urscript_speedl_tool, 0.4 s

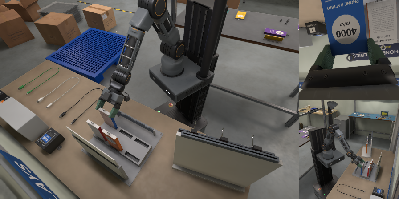R -261 628 463, -47 57 -67, 82 1 -57, 78. Base. Camera 786, -6 77 64, 100 7 0

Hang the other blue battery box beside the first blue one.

speedl(in_tool([-0.030, 0.001, -0.020, 0.00, 0.00, 0.00]), a=5)
rq_move(49)
set_base([0.000, 0.000, 0.000])
